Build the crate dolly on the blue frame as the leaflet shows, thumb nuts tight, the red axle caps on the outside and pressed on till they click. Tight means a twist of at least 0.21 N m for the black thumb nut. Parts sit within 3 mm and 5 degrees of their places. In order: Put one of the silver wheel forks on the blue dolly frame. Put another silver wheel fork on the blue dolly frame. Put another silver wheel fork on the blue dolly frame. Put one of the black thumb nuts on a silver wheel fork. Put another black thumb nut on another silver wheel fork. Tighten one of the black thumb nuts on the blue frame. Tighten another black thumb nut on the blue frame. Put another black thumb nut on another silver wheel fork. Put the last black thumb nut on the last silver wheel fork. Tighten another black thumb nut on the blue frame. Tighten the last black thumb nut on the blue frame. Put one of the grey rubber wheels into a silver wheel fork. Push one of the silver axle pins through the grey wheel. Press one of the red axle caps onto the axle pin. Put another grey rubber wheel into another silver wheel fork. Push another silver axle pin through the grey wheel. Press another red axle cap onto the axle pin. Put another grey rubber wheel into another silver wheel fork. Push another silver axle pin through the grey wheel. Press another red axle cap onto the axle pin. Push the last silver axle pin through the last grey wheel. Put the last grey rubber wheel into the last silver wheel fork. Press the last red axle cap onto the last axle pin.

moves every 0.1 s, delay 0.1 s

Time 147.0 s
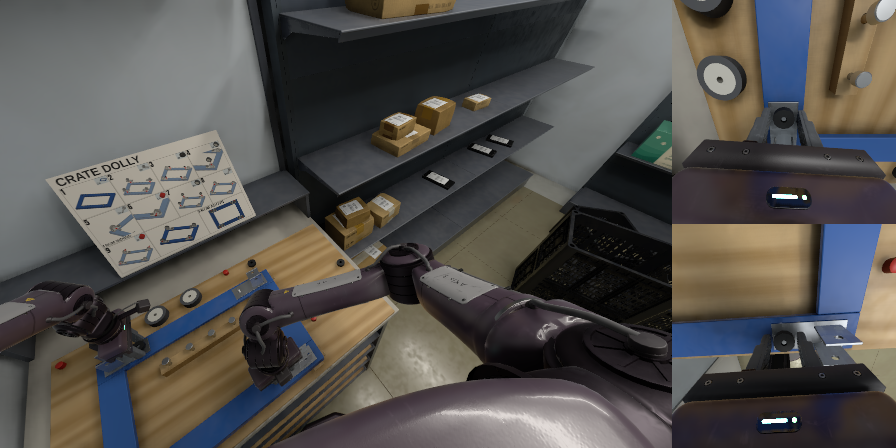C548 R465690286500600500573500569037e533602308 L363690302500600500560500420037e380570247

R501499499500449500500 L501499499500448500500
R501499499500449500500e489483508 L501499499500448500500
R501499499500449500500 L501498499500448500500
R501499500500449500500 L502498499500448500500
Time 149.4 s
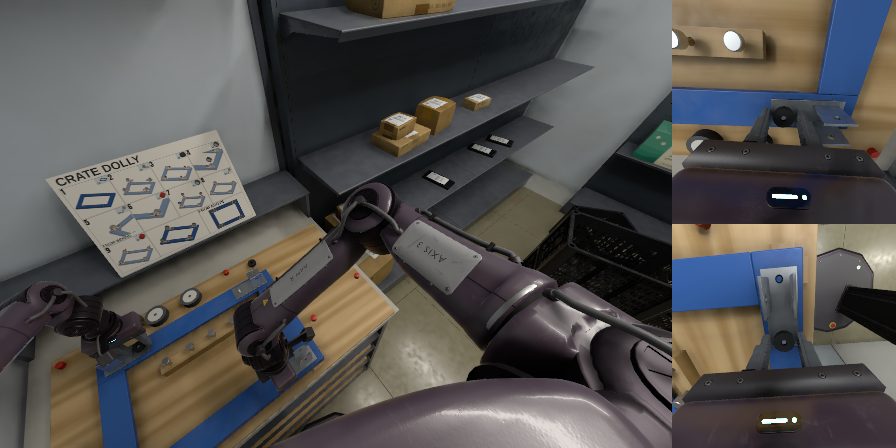C548 R465689286500600500569500427037e516574315 L363689302500600500424500436037e383591236

R501499499500449500500 L502499499500452500500
R502499499500449500500 L502498499500470500500
R501499500500452500500
R501500500500471500500
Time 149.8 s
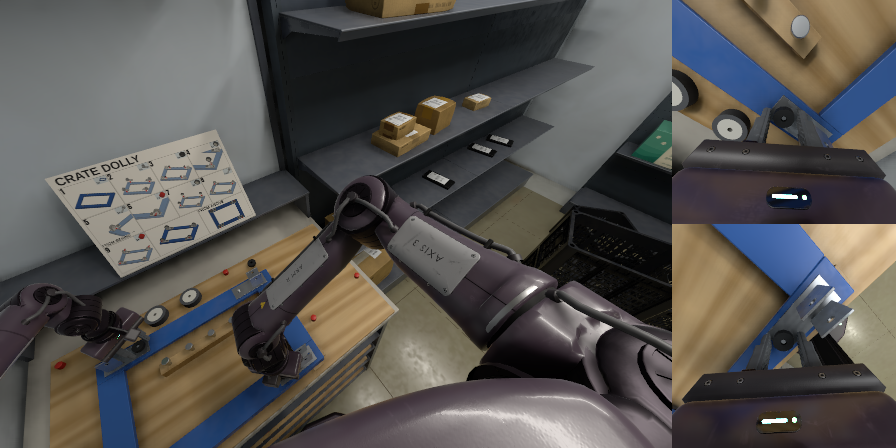C548 R465689286500600500600500496037e513570314 L363689302500600500470500405037e384594235

R501499499500490500500
R502499499
hold
hold
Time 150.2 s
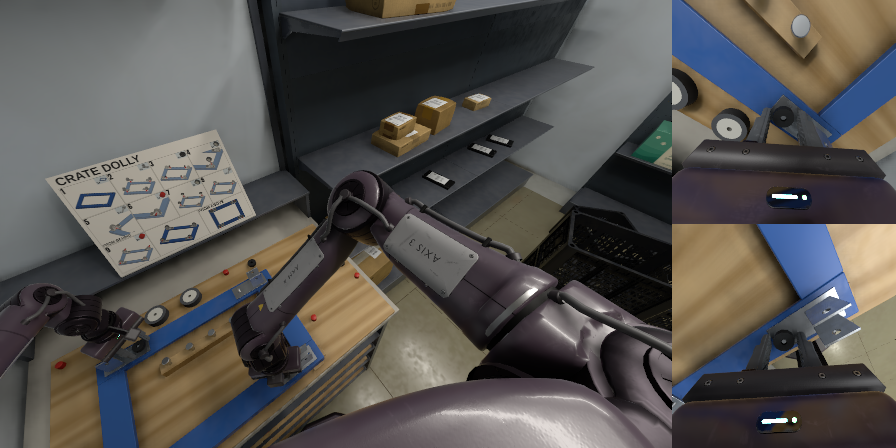C548 R465689286500600500599500514037e511567313 L363689302500600500470500405037e385594235

hold
R501500499500500500463 L501498499501500500463
hold
hold
R501499500
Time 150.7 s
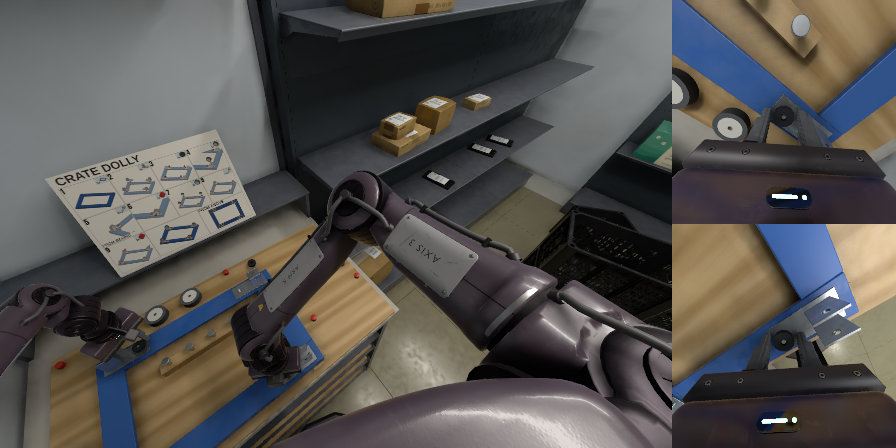C548 R465689286501600500599499513037e511568313 L363689302500600500469501405037e384594235

hold
hold
hold
hold
R501499500500512501500
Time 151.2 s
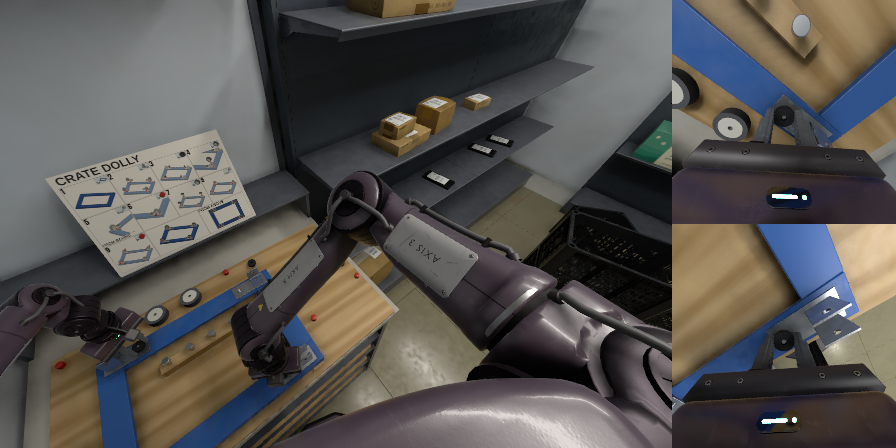C548 R465689286501600500599499513027e511568313 L363689302500600501470501405027e384594235

R501499500500533501500
R501499500500547501500 L502499499500512501500
R501499500500551501500 L502499499500533501500
R501499500500551501500 L502499498500547501500
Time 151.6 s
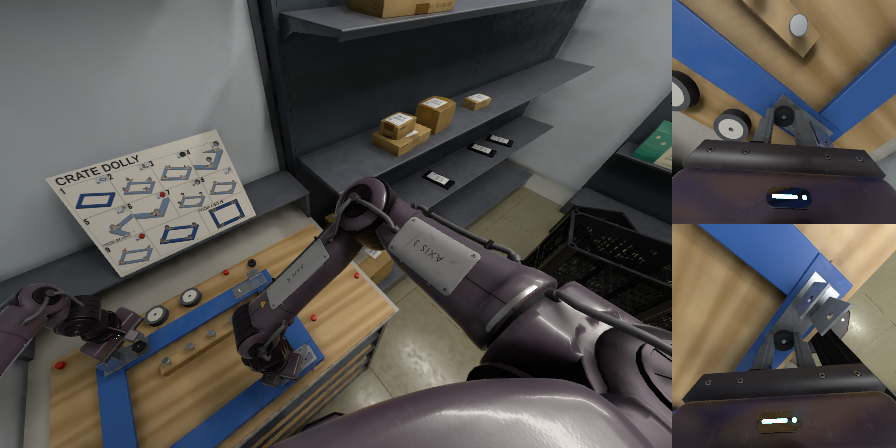C548 R465689286500600500596500471027e515572315 L363689302500600501463501407027e384594235

R501499500501551501500 L502499498500551501500
R501499500501551500500 L501499498500552501500
R502499499500551501500 L501499498500552501500
R502499499501551501500 L501499498500552501500
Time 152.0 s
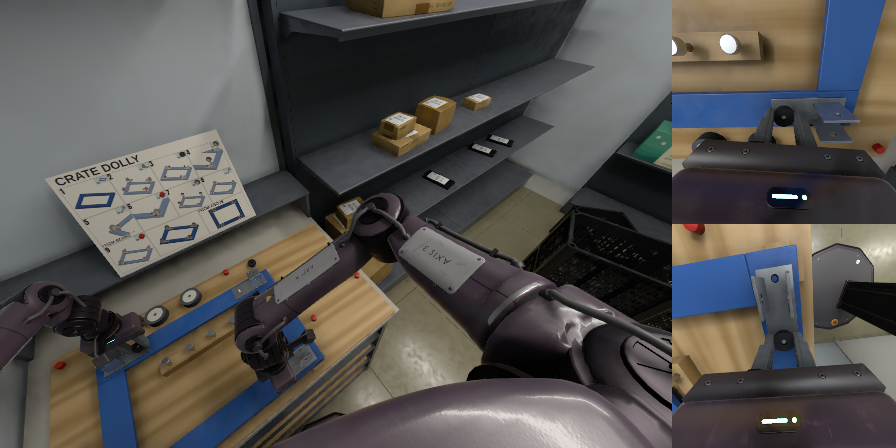C548 R465689286501600500547500412027e521581315 L363689302500600500409501458027e383591235

R502499499501551500500 L501499498500552501500
R502499499500551500500 L501499498500552501500e498490509
R502499499500551500500 L501500498500552501500
R502499499500551500500 L501500498500551501500
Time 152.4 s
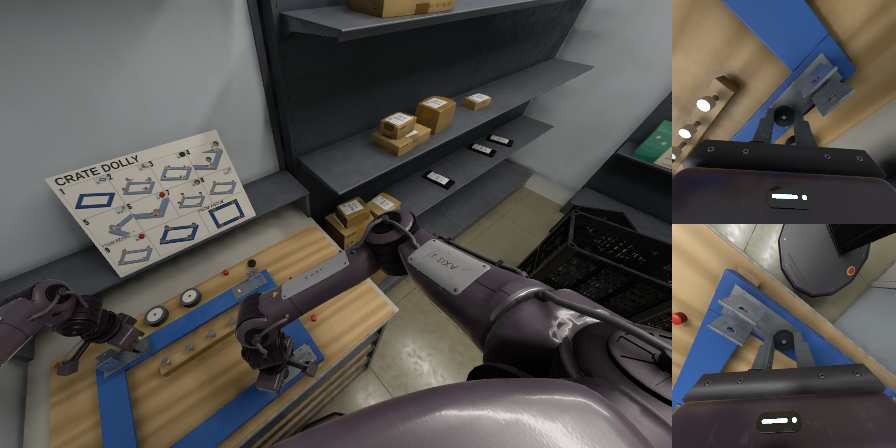C548 R465689286500600500471500404027e527589314 L363689302500600500406500535027e381587237

R502499499500551500500 L501500498500552501500
R501499498500551500500 L501500498500552501500
R501499498500551500500 L500500499500552501500
R501499498500551500500 L500500499500552501500
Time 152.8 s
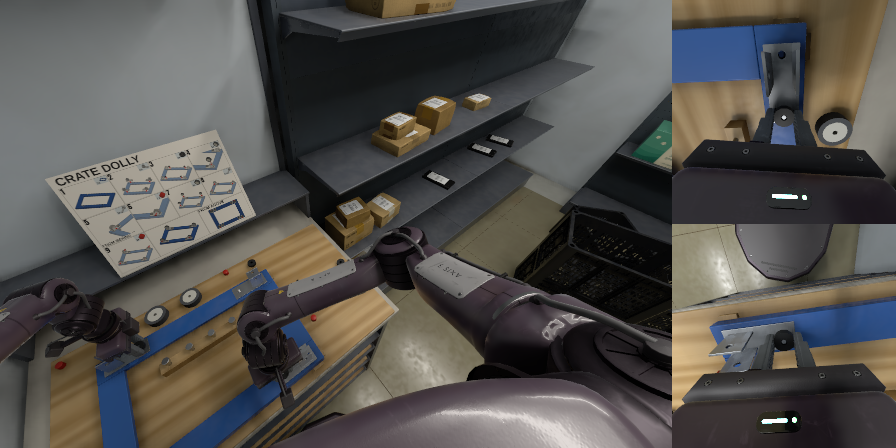C548 R465689286500600500412500452027e530596311 L363689302500600500459500591027e380584238

R501499498500551500500e501506496 L500500499501552501500
R501499498500552500500e498498501 L500500499501552500500
R501499498500551500500e498499500 L500500499500552500500
R501499498500551500500e499500500 L501500499501552501500
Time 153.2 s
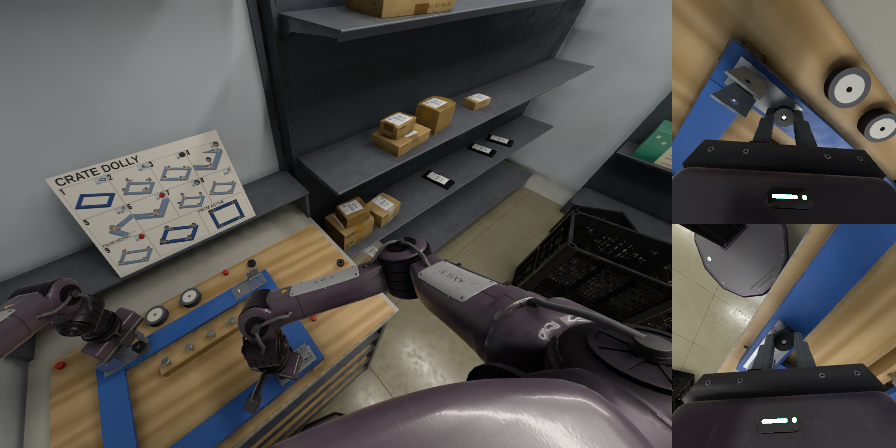C548 R465689286500600500404500529027e532599309 L363689302500600500537500593027e379581240

R500499498500551500500e500502498 L501500499501551500500
R500499498500551500500e499501499 L501500499500551500500
R500499498500552501500e499500500 L501500500500552500500
R500499499500551501500e500501499 L501500500500552500500
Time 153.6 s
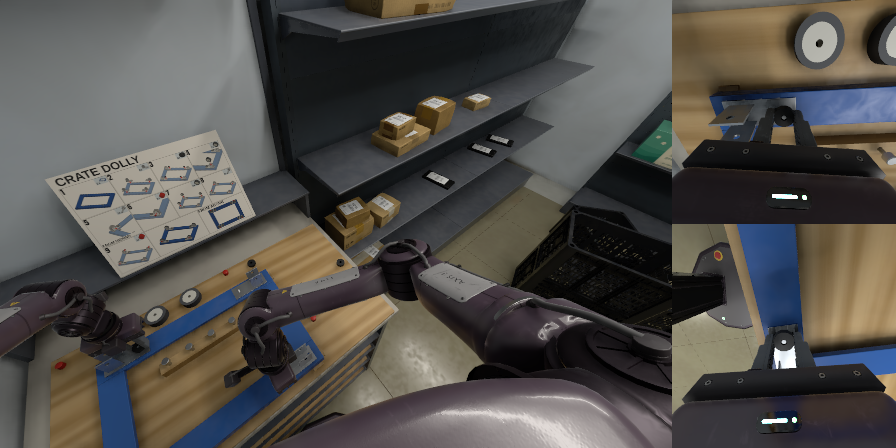C548 R465689286500600500453500588027e532600309 L363689302500600500592500539027e379577242

R500499499500551501500e499499500 L501500500500552500500
R500499499500551501500e500500500 L501500500500552500500
R500499499500551501500e499500500 L501500500500552500500
R500499499500551501500 L502500499500552500500
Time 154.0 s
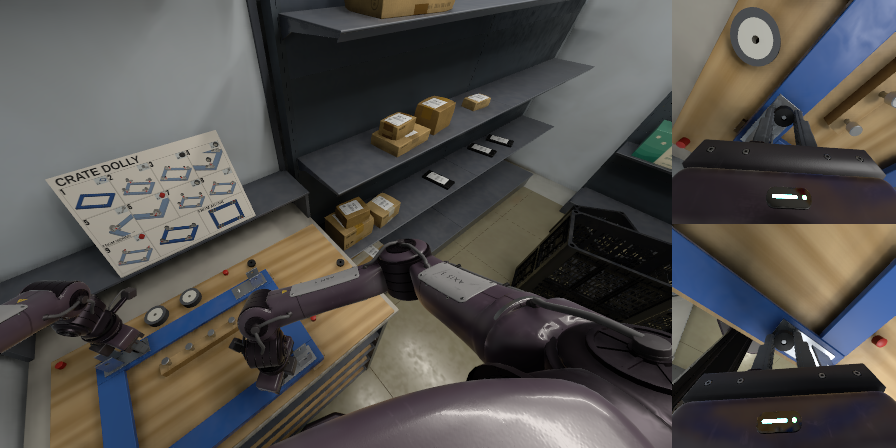C548 R465689286500600500528500596027e532600309 L363689302500600500592500462027e379573245

R500499499500552501500e504510493 L502500499500552500500
R500499499500540501500 L502500499500540500500
R500499500500519501500 L502500499500519500500
L502500499500505500500
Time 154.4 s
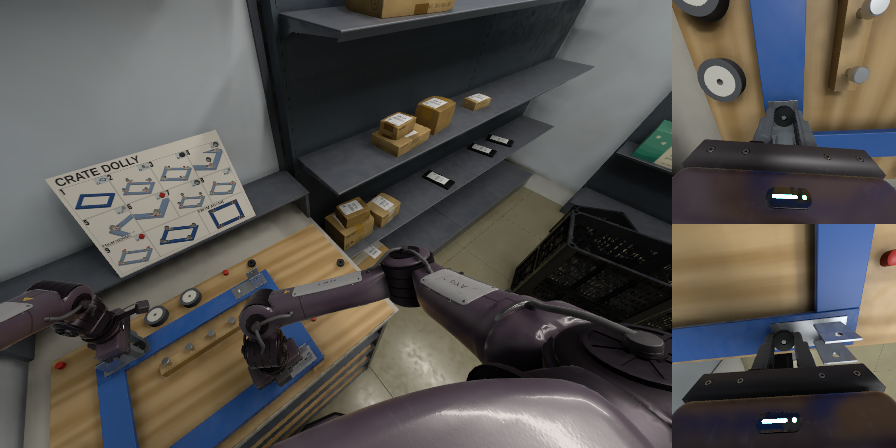C548 R465689286500600500584500554027e533603306 L363689302500600500544500410027e379569247

hold
hold
R500499500501500500510 L502500499500500500510
hold
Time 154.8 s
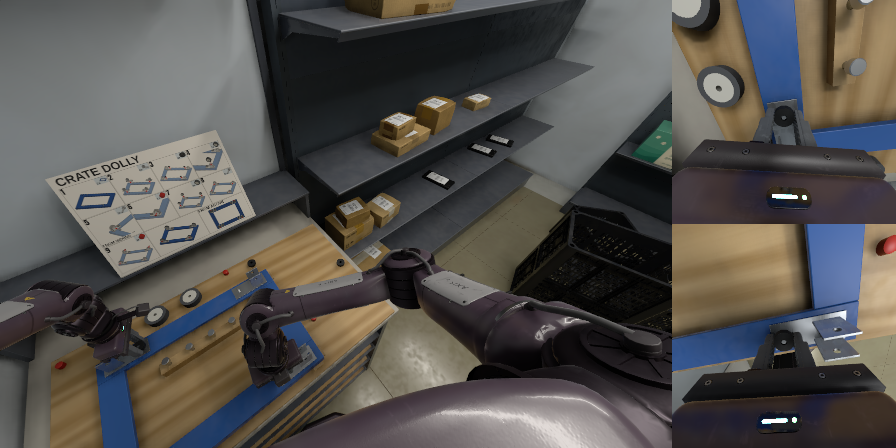C548 R465689286500600500587500550027e534604306 L363689302500600500540500408027e379569247

hold
L502500499500499500500
hold
hold
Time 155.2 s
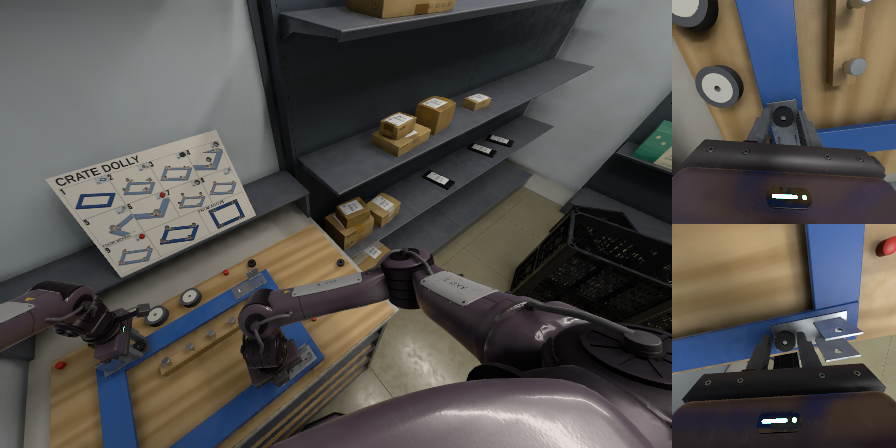C548 R465689286500600500587499550037e534604306 L363690302500600500540500408037e380569247

R503500499500488500500 L502498500500488500500
R502500499500467500500 L502498499500467500500
R501499499500453500500 L501498499500453500500
R501499500500449500500e492484510 L501499499500449500500
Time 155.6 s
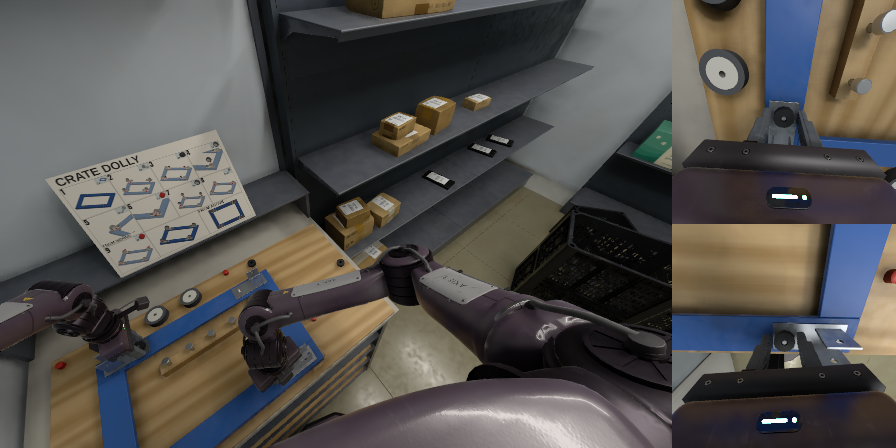C548 R465690286500600501566499575037e533602307 L363689302500600500567500426037e379571246

R501499500500449500500 L501499499500449501500
R501499500500449500500 L501499499500449501500
R502499499500449500500 L502498499501449500500
R502499499500449500500e489482507 L502499499501449500500
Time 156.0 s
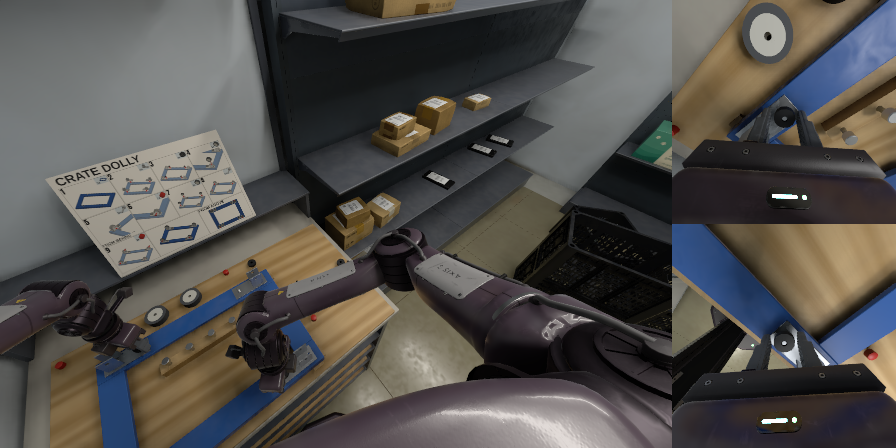C548 R465689286500600500493500600037e530596311 L363689302500600500600500495037e379575243

R501499499500449500500 L502499499500449500500
R501499500500449500500 L501499499500449500500
R502500500500449500500 L501499499500449500500e503507502
R501500499500449500500 L501499499500449500500
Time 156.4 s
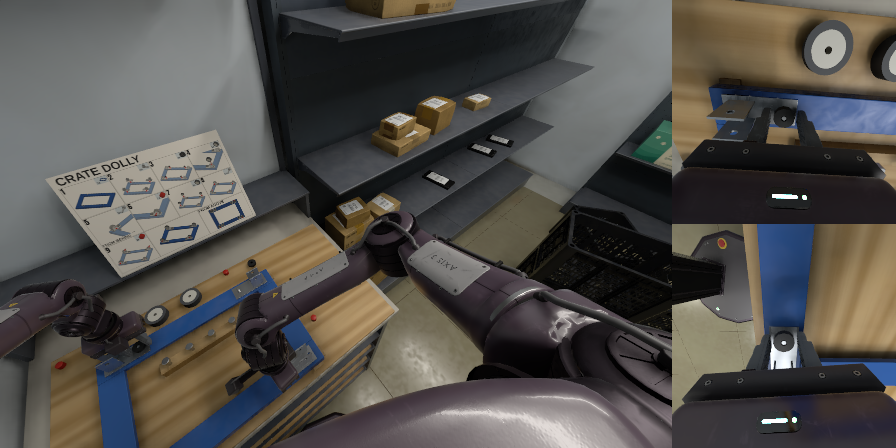C548 R465689286500600500425500566037e526588314 L363689302500600500574500567037e379579241

R501499499500449500500e486481502 L502498500500449500500
R502499499500449500500 L502498498500449500500
R502499499500449500500 L502499499500449500500
R501499499500448500500 L501499499500448500500
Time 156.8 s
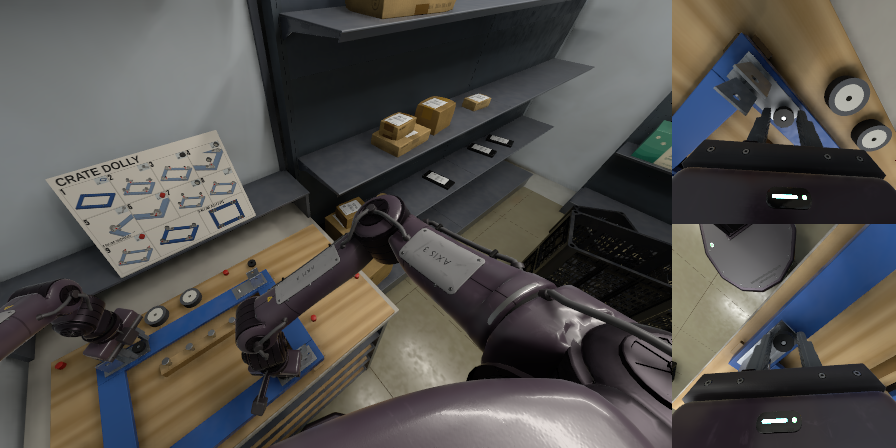C548 R465690286500600500400500494037e521580315 L363689302500600500505500600037e380582239

R501499500500448500500e489487499 L502499499500448500500
R501499500500449500500e495495499 L502499499500449500500
R502499500500449500500e497498499 L501499499500449500500
R502499499500449500500e498500499 L502498499500449500500
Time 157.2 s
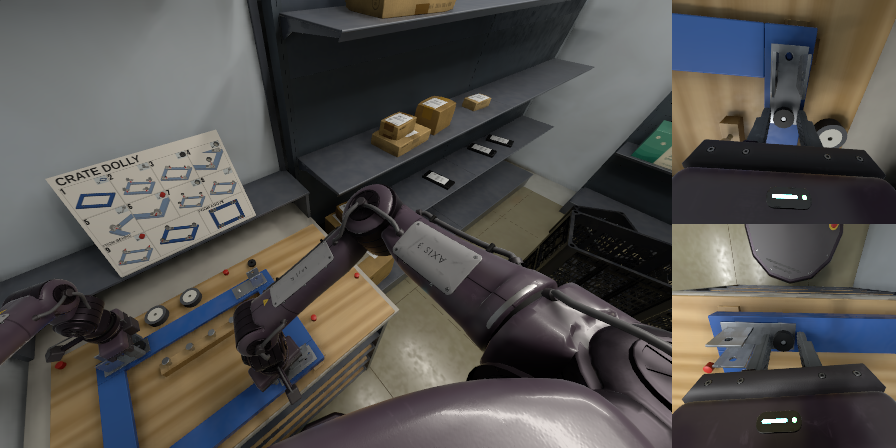C548 R465689286500600500434500425037e517575315 L363689302500600500433500574037e381586238

R501500499500449500500e501502500 L502499499500449500500
R501500499500449500500e501501500 L502499499500449500500
R501499499500449500500e500499500 L502499499500449500500
R501499499500449500500e499498500 L502498500500449500500
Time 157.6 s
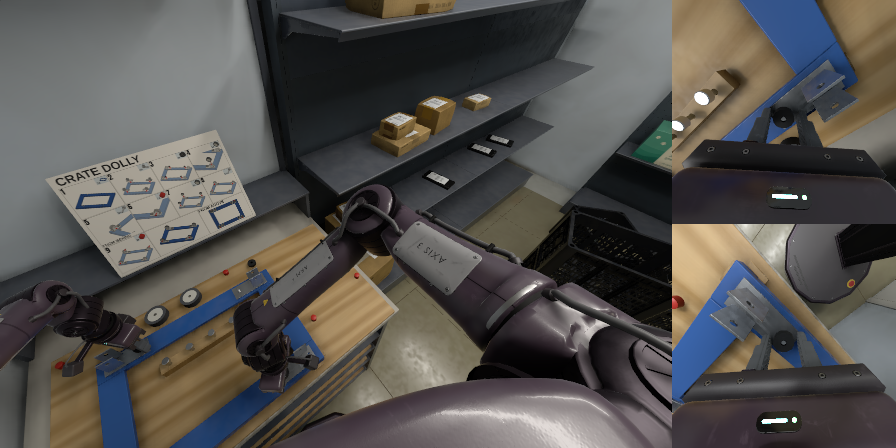C548 R465689286500600500506500400037e517575315 L363689302500600500400500505037e382589237

R501500499500449500500e500501500 L501499499500449500500
R501500500500448500500e500500500 L501499498500448500500
R502499500500449500500e500499500 L502498499500449500500
R501499499500449500500e499501499 L502498499500449500500
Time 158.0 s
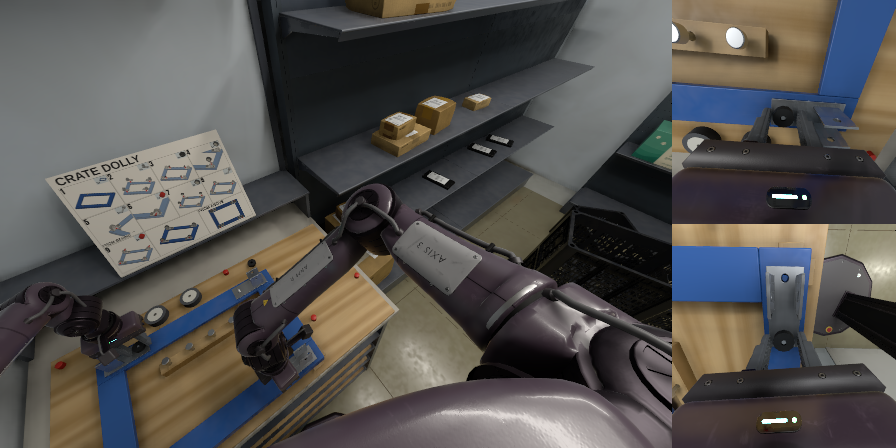C548 R465689286500600500575500434037e516575315 L363689302500600500426500433037e383592236

R502500499500460500500 L502499499500460500500
R501499499500481500500 L501499499500481500500
R501499500
hold
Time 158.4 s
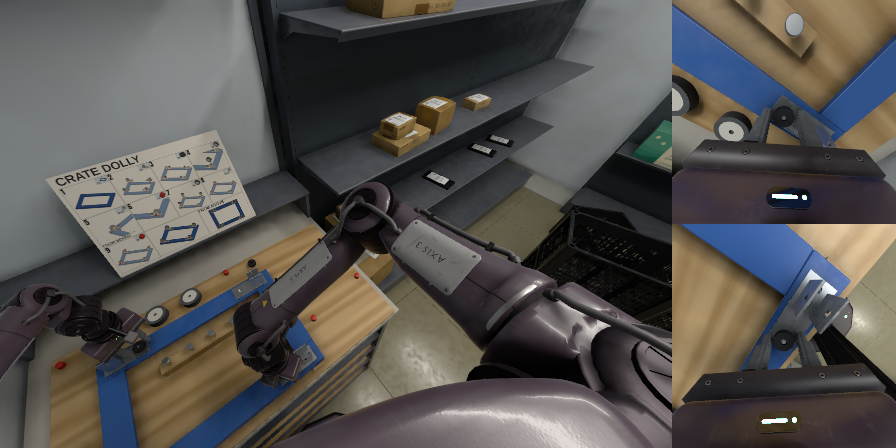C548 R465689286500600500597500474037e516574315 L363689302500600500464500407037e385595235

L502499499
hold
hold
L502499498
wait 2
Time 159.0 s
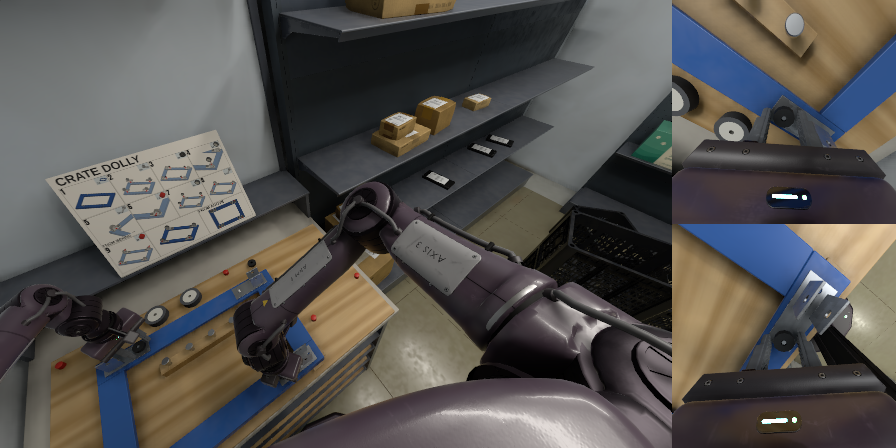C548 R465689286500600500597500474037e516574315 L363689302500600500464500407037e385595235

hold
R501499499500500500463 L502498499500500501463
hold
hold
L501499499
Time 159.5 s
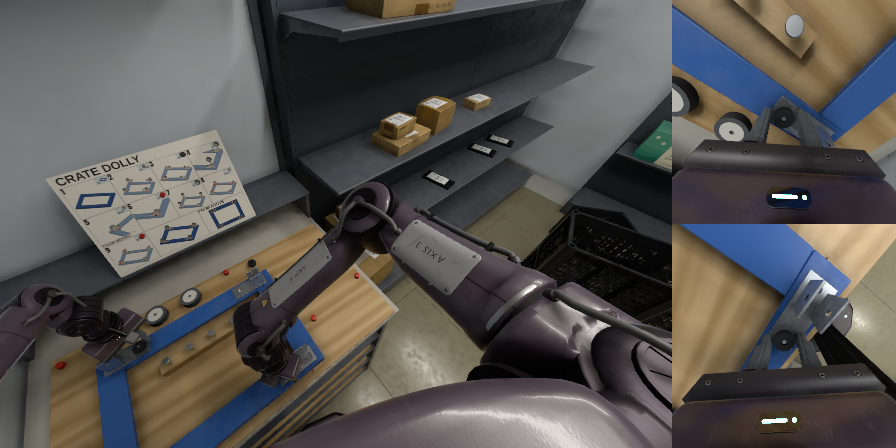C548 R465689286500600500597500474037e516574315 L363689302500600500464500407037e385595235

hold
hold
R501500499500511500500 L501499499500512500500
R501500499500532501500 L501499499500533500500
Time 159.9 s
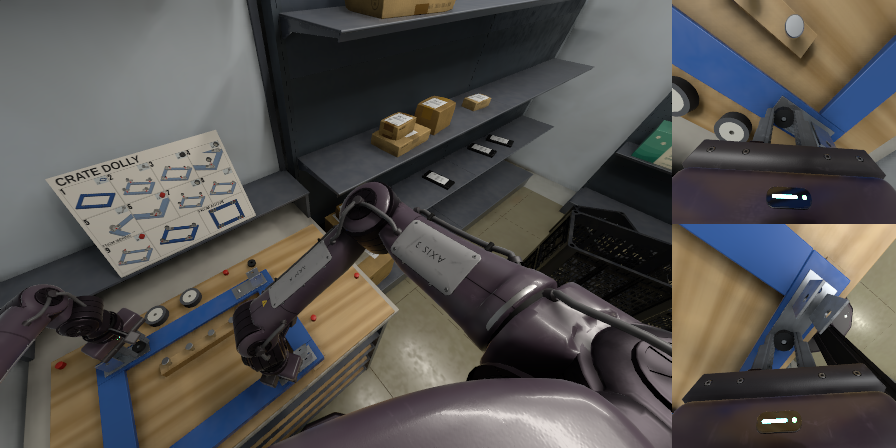C548 R465689286500600500597500474027e515574315 L363689302500600500464500407027e384595235

R501500499500547501500 L501499499500546500500
R501500499500551500500 L501499499500550500500
R501500499500551500500 L501499499500551500500
R501500499500552501500 L501499499500552500500
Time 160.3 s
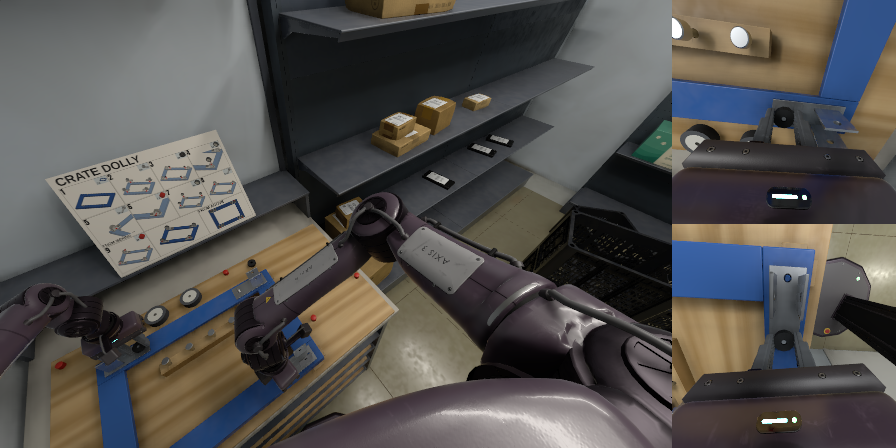C548 R465689286501600500564500423027e520580315 L363689302500600500417500445027e383592235

R501500499500551501500 L502499499500552500500e498490509
R501500499500551500500 L502499499500551501500
R501500499500552500500 L502499499500551501500
R501500499501551501500 L502499499500551501500
